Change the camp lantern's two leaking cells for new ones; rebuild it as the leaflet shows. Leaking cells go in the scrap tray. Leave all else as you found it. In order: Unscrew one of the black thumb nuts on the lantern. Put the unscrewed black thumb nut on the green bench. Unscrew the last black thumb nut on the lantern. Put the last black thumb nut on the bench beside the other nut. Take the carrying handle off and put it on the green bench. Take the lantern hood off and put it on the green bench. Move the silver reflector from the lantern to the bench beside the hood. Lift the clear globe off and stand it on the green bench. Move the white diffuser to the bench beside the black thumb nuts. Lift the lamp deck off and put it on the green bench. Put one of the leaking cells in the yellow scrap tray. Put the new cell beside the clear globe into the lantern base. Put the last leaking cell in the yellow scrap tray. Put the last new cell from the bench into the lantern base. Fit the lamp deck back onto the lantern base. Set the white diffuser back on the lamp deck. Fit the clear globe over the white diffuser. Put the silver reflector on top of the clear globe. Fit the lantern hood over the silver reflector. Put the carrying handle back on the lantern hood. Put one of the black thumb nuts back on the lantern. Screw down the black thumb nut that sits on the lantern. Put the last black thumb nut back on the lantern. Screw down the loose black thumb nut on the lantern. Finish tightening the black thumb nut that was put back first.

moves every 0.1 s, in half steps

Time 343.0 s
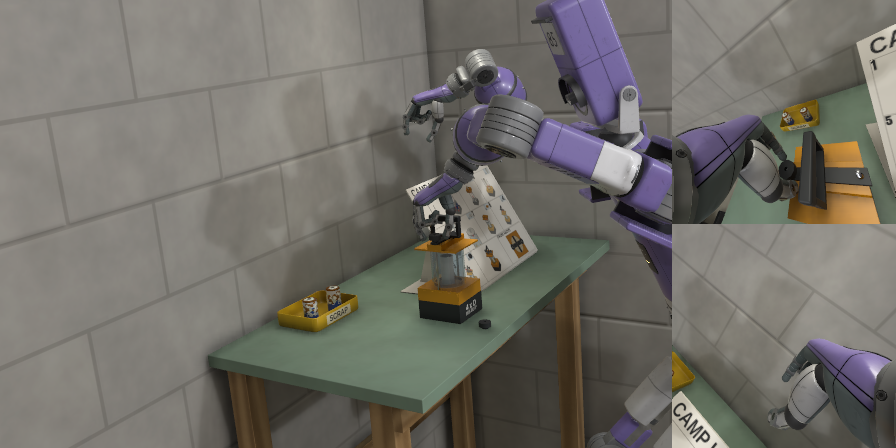C513 R547562746468594512412466532028t516517624i515577626m506544574r490540566e625576770 L545608667500600500600500499019t515477624i515429625m506457574r490460566e574544592

L500502500498438500500t500495500i500505500
L502500500498466500500t500490500i500510500
L502500500500498500500t500488500i501512500
L500500500500534500500t500497499i500503499
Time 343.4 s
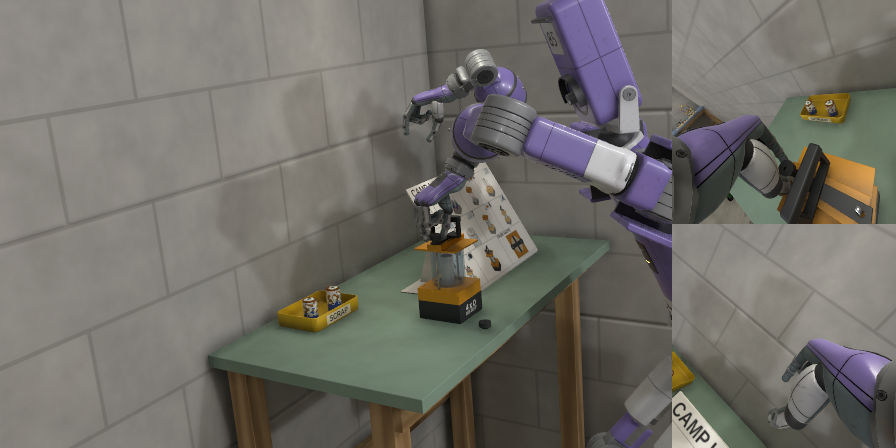C513 R547562746468594512412466532028t516517624i515577626m506544574r490540566e625576770 L545608667499600500597501526010t515472625i515435626m506457574r490460566e573544599

L500502500498564500500t501493497i501506497m500500498r500500498e498506442
L500502500500586498500t501488495i502511495m500500497r500500497
L500500500500598498500i502512496m500500497r500500497
L500498500500604500500t501487497i502513497m500500497r500500497e500538414
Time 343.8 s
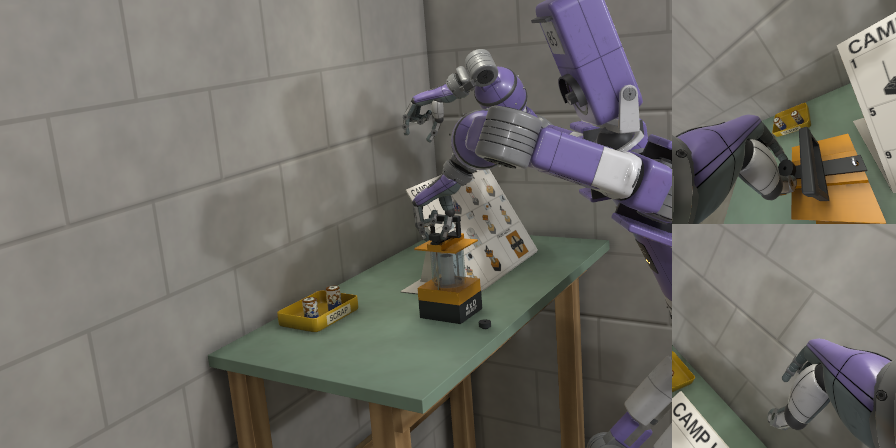C513 R547562746468594512412466532028t516517624i515577626m506544574r490540566e626576770 L545608667500600499594500467010t516471624i516436625m506457571r490460563e572548583

L500498502500600500500t500487497m500500497r500500497
L502498502502596500500m500500497r500500497
L500500500502590498500m500500497r500500497
L500500500500580498500
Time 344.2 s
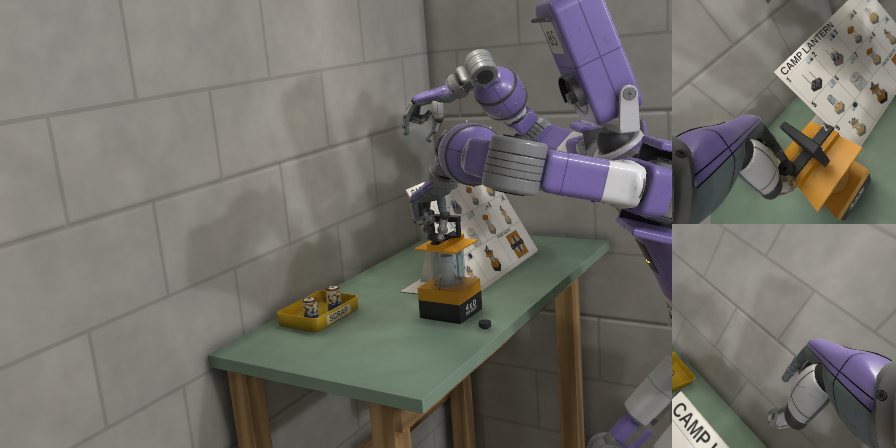C513 R547562745468594512411466532028t516517624i515577626m506544574r490540566e626576770 L545608667500600500550500414009t515471624i516436625m506456567r490460559e572558572

L500500500500568500500t501490497i501510497m500500498
L500500500502542500500t500497499i500503499m500500501r500500501e493524505
L500500500500512500500t500501500i500499500
L502500500500476500500i500499500
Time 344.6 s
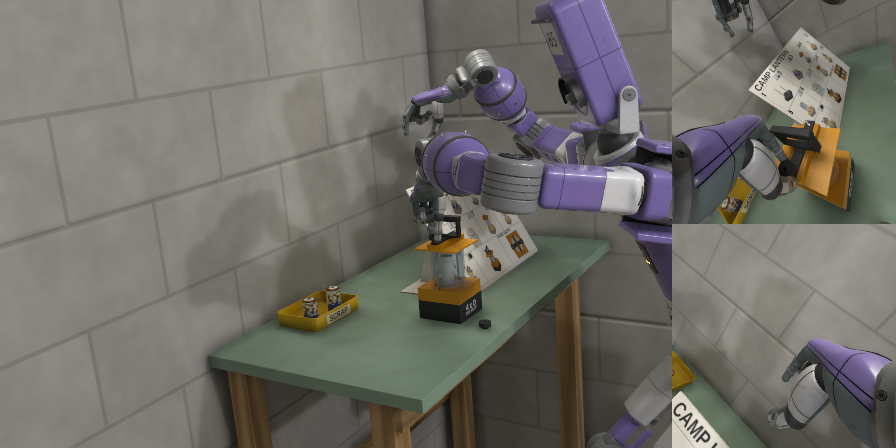C513 R547563746468594512411466532028t516517624i515577626m506544574r490540566e625577770 L545608667500600500520500402011t515472624i515435625m506457567r490460559e570564572

L500500500500446500500t499501500i500498500
L500500500500426500500t500502500i500498500
L500500500498414500500t500505500i500495500m500500501r500500501
L500500500500408500500i500496500m500501503r500500504e509440543
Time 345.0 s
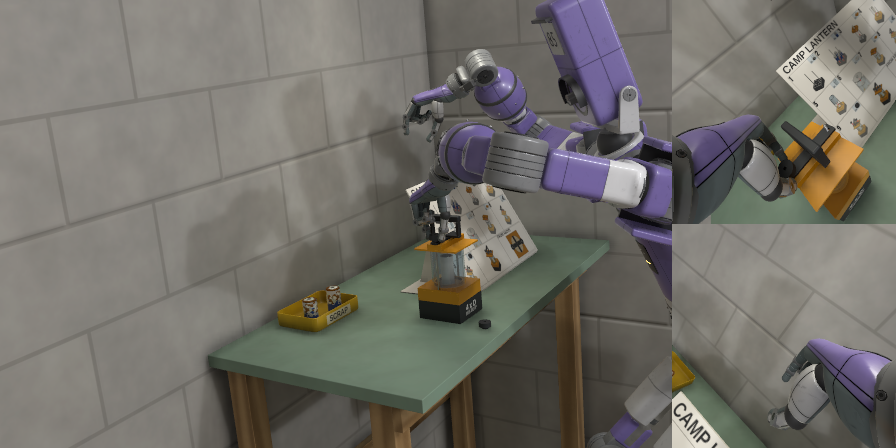C513 R547562746468594512412466532028t516517624i515577626m506544574r490540566e625576770 L545608667500600500565499424016t515475624i515432625m506457568r490460560e573554574

L500500500500402502500t500502500m500501504r500500505
L500500500500398502500m500500505r500500504
L500500500500398500500e501466590
L500500500500408500500r500500501
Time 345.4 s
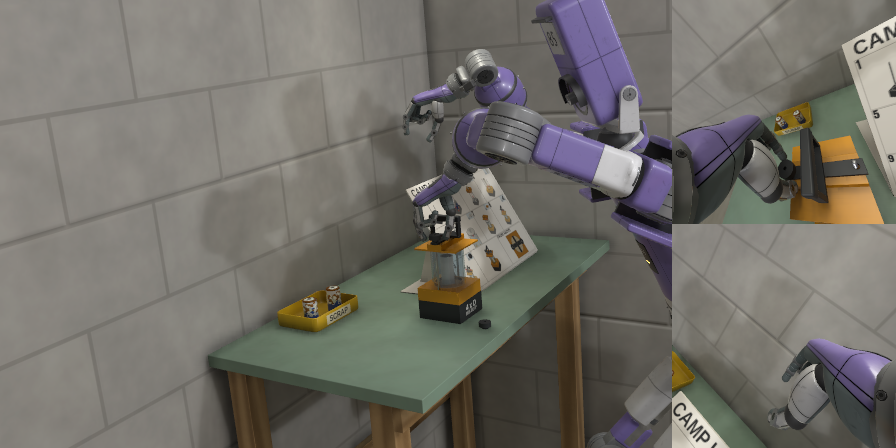C513 R547562746468594512412466532028t516517624i515577626m506544574r490540566e626576770 L545608667500600501599500489019t515477624i515429625m506457573r490460565e573545589

L500498500498422502500t500499500i499501500m500499501r500500501
L500500500498448500500t500493500i499507500e505490554
Lt500488500i500512500
L500500498500514500500t500491500i501510500
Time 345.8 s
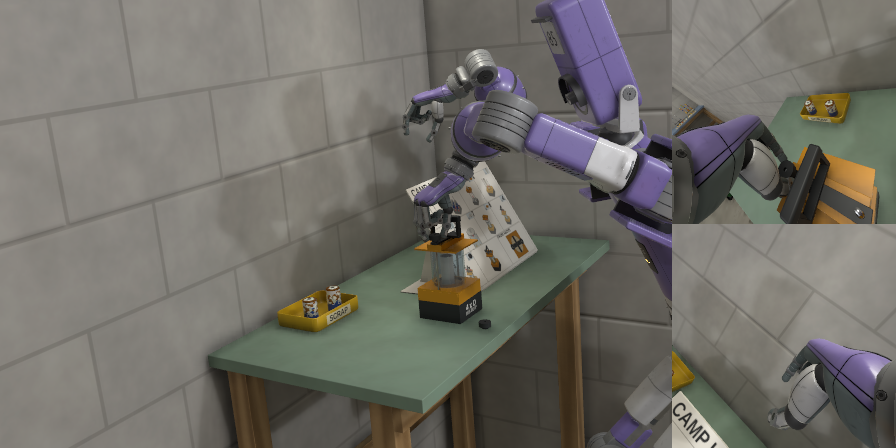C513 R547562746468594512412466532028t516517624i515577626m506544574r490540566e626576770 L545608667500600500596500528011t515472625i515435626m507456574r490460566e574542600

L500500500500546500500t501497499i501503499
L500502500498574500500t501492497i502508496m500500497r500500497
L500502500500594500500t500487496i502513495e497522416
L500500500500600500500i502512496m500500497r500500497
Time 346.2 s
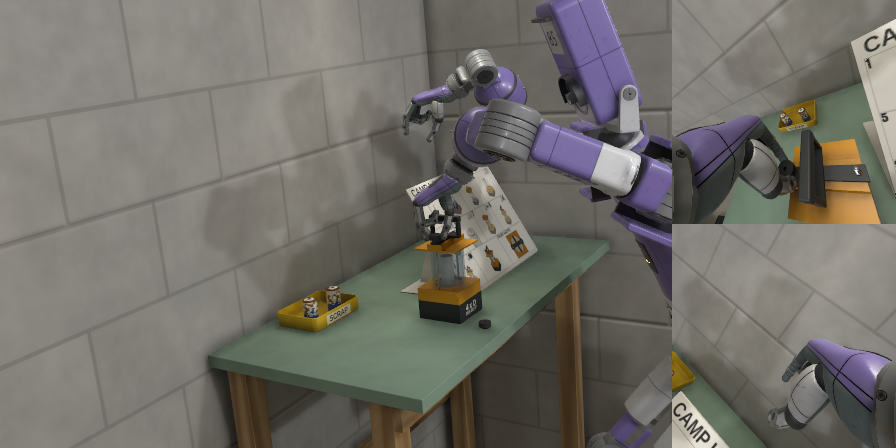C513 R547562746468594512411466532028t516517624i515577626m506544574r490540566e626576770 L545608667500600499598500478010t516471624i515436625m507456572r490460564e573545587

L500500500500600500500t500486496i502513496m500500497r500500497
L500500500500602498500m500500497
L500500500502596498500i502514496m500500497r500500497e496550452
L500500500502588498500
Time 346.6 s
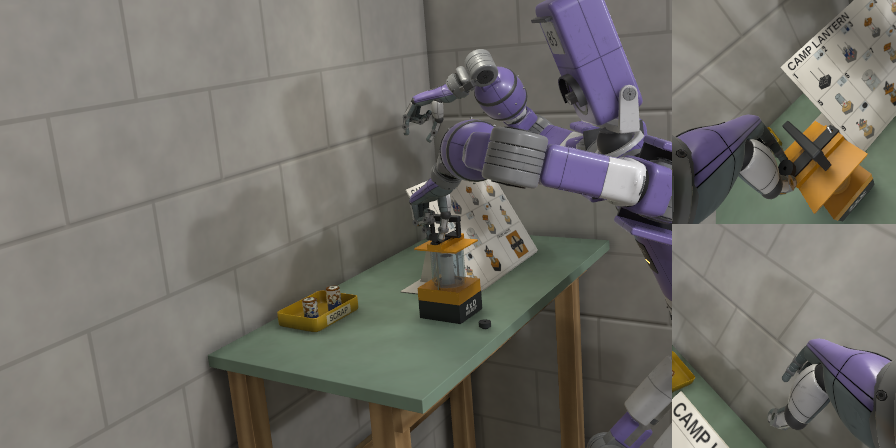C513 R547562746468594512411466532028t516517624i515577626m506544574r490540566e626576770 L545608667500600499565499424009t515470624i516436625m507456569r490460561e572555573

L500498502502578500500m500500497r500499497
L500500502502558498500t500493498i501508498m500500499r500500499
L500500500500530498500t500499500i500501500m500500501r500500501
L500500500500496500500t500501500i500499500
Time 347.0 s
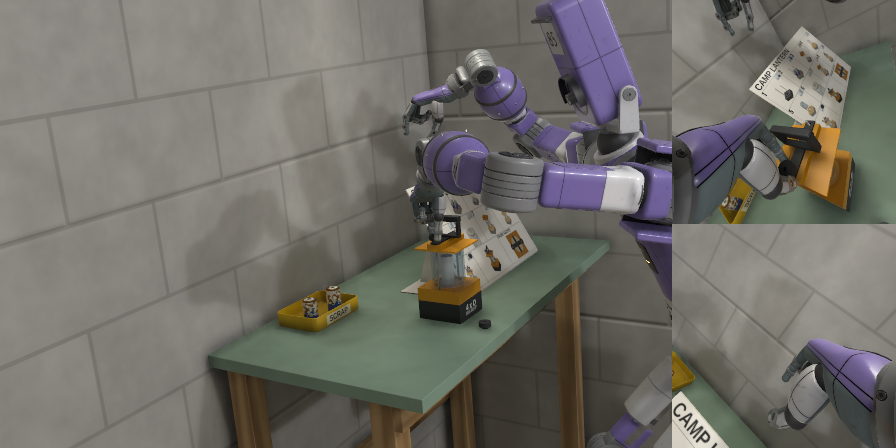C513 R547562746468594512412466532028t516517624i515577626m506544574r490540566e626576770 L545608667500600500519500402011t515471624i515435625m507456567r490459558e570564572

L500500500500464500500t500501500i500498500e511464494
L500500500500438500500t500501500i500498500r500500501
L500500500500420500500t500502500i500497500
L502500500500412500500t500503500i500497500
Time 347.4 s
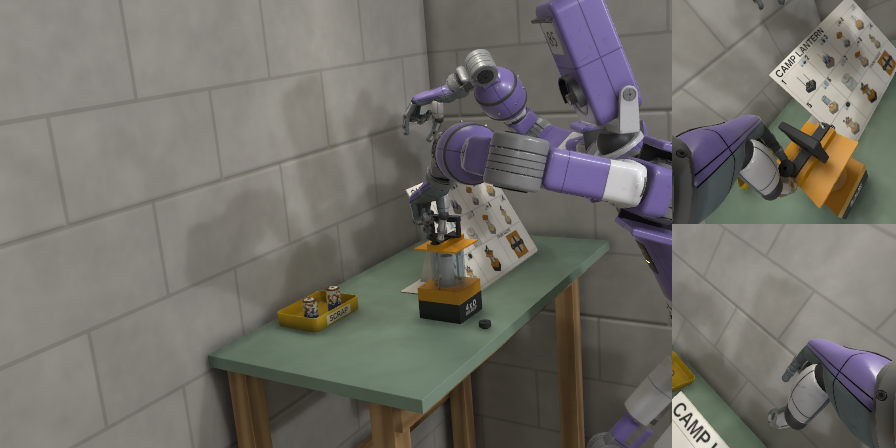C513 R547562746468594512412466532028t516517624i515577626m506544574r490540566e625576770 L545608667500600500557500418014t515474624i515432625m507456568r490459560e573554573

L500500500500404500500
L500500502500398500500t500502500m500500503r500500502
L500498502500396502500m500500504r500500504e504456587
L500498500500400502500t500501500i500499500m500500505r500500504e498478587
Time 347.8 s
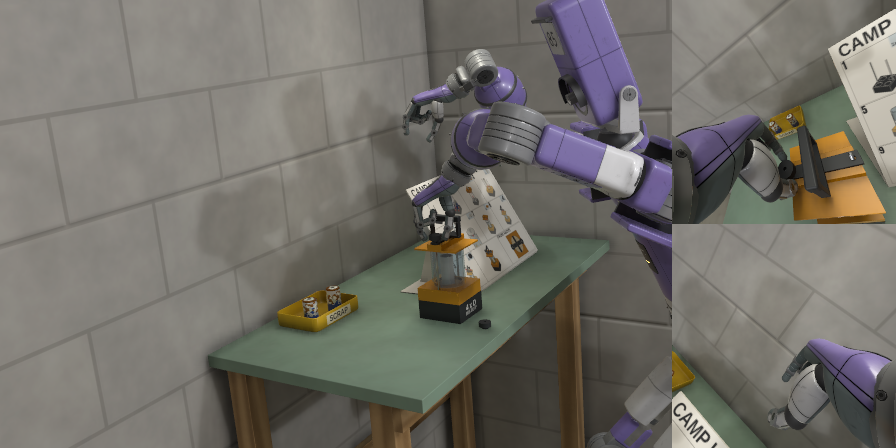C513 R547562746468594512412466532028t516517624i515577626m506544574r490540566e625576770 L545608667500600500597500477018t515476624i515430625m507456570r490460562e574544586

L500500500500412502500t500501500m499500502r500500503
L500502500498434500500t500496500i500503500m499500503r500500502
L500502498498462500500t500490500i500509500
L502500500498492500500t500488500i500512500r500500501
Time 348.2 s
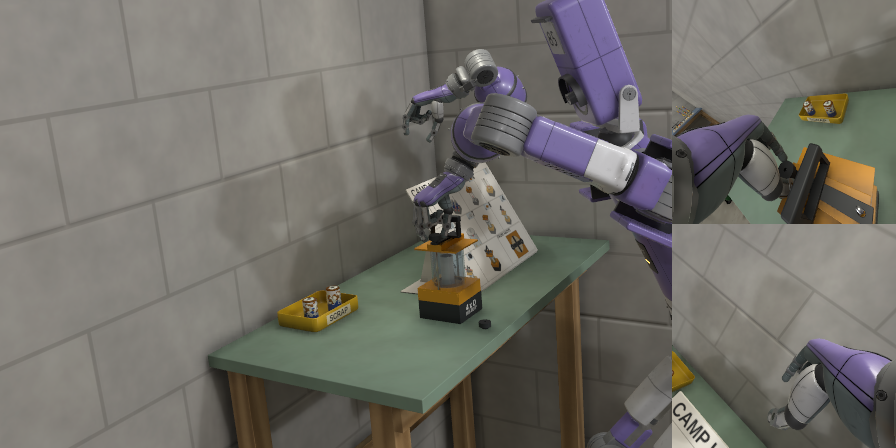C513 R547562746468594512412466532028t516517624i515577626m506544574r490540566e626576770 L545608667499600500596500527013t515473625i516433626m506456574r490460565e573544599

L500500500498526500500t500498499i500502499
L498500500500558500500t501495497i501505497m500500498r500500498
L500502498500584498500t501489496i502510496m500500497r500500497
L500500500500596500500t500487496i502510497m500500497r500500497
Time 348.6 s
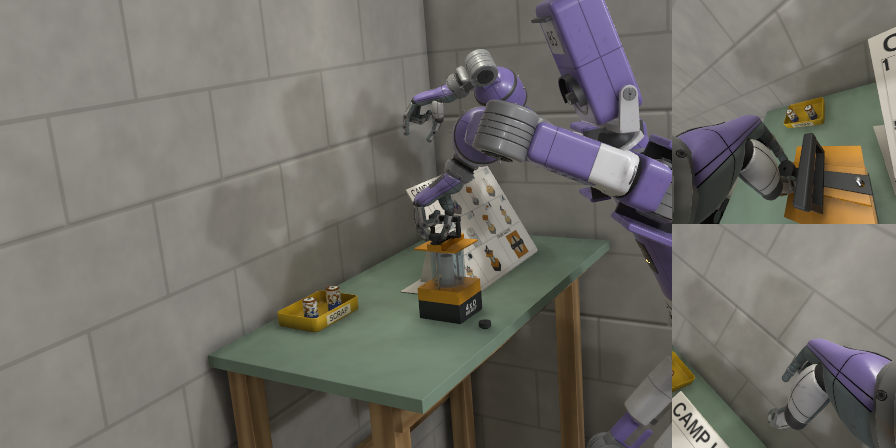C513 R547562746468594512411466532028t516517624i515577626m506544574r490540566e626576770 L545608667500600500599500490010t516471624i516436625m506456573r490460564e572546589

L500498500500602500500t499487497i501511497m500500497r500500497e500536412
L500498500500600500500m500500497r500500497
L500500500502598500500i501512497m500500497r500500497
L500498500502592498500m500500497r500500497
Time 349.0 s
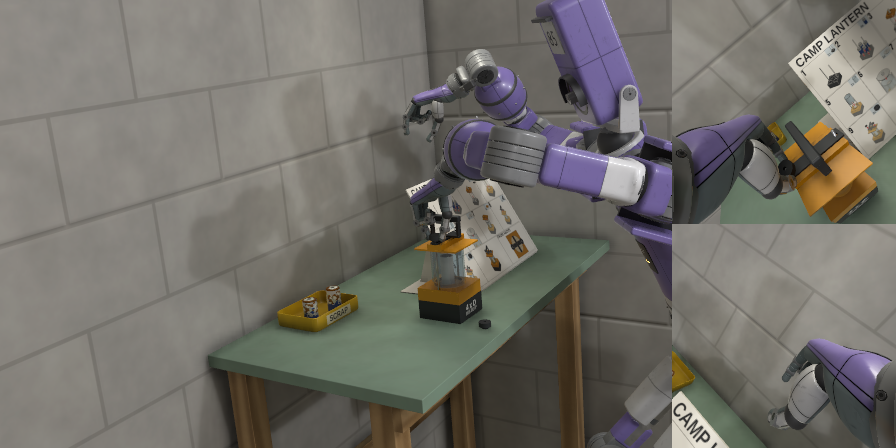C513 R547562746468594512412466532028t516517624i515577626m506544574r490540566e626576770 L545608667499600499566500425010t516470624i515435625m506456569r490459560e572555574

L500498500502584498500
L500500500502574500500t500490497i502511497m500500498r500499498
L500500502502548500500t500496499i501504499m501500500r500499500e493524503
L500500502500520498500t500501500i500499500m500500501r500500501
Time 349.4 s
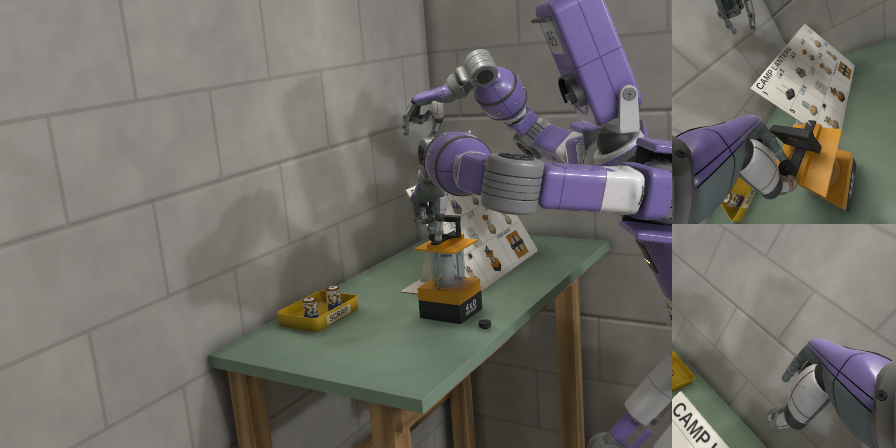C513 R547562746468594512411466532028t516517624i515577626m506544574r490540566e626576770 L545608667499600500521500402010t516471624i515435625m506456567r490459558e570564572

Li500498500
L500500500500502500500t500501500i500498500r500501501
Lt500501500i500498500
Lt500503500i500497500
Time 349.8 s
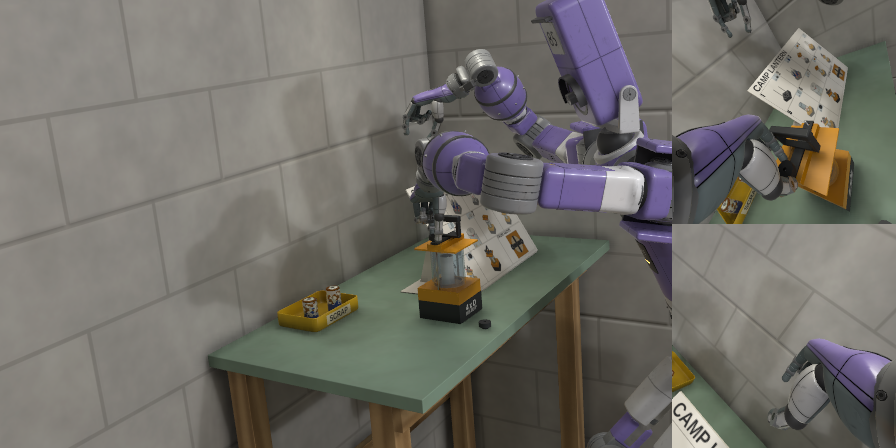C513 R547562746468594512412466532028t516517624i515577626m506544574r490540566e626576770 L545608667500600500518500402015t516474624i515432625m506456568r490460559e570564572

hold
Lt500503500m500500502r500500502
L500500500500484500500i499499500r500500504
L500500500500458500500t499501500m500500502r500500505
L500498500500434500500i500499500m500500502r500500504
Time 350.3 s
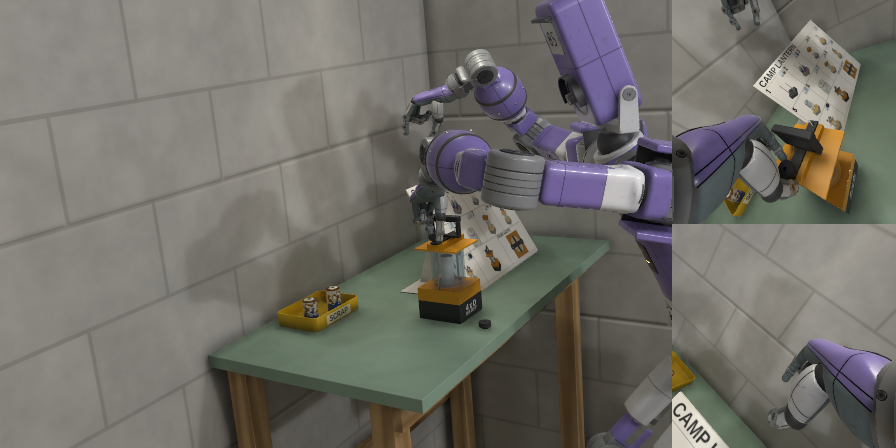C513 R547562746468594512411466532028t516517624i515577626m506544574r490540566e626576770 L545608667500600500533500405018t516477624i515430625m506456570r490460563e571561572

L500500500500420500500m500500502
L500500500500412500500m500500502
L500500500500406500500m500500502r500500501
L500500500500400500500m500500502e504448570
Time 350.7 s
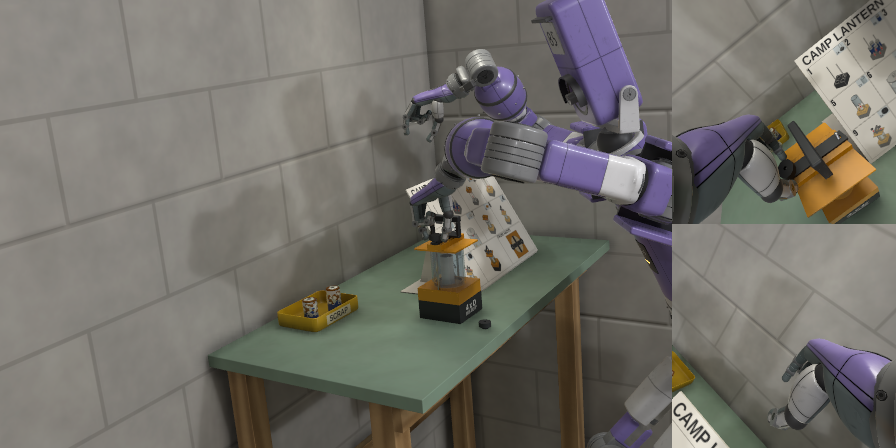C513 R547562746468594512412466532028t516517624i515577626m506544574r490540566e626576770 L545608667500600500583500444019t515477624i515429625m506456572r490460565e573551578

L500500500500396500500m500500502
L500498502500402502500
L502500500500416502500m500500501e505480583
L502500500498436500500t500496500i500503500
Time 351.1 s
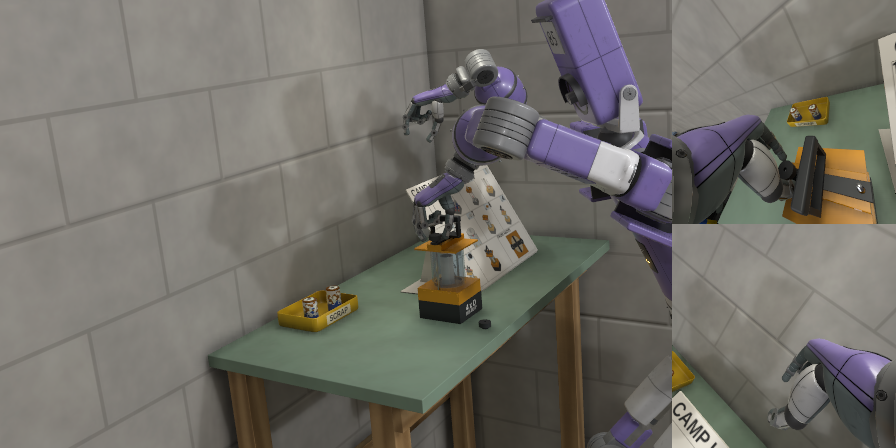C513 R547562746468594512412466532028t516517624i515577626m506544574r490540566e626576770 L545608667499600500600501505019t515477624i515429625m506456574r490460566e573544595

L500500500498462500500t500491500i500509500
L500500500500494500500t500488500i500511500
L500500500500530500500t500499500i500502500
L500500500498562500500t501495498i501503498m500500499r500500499e497506444
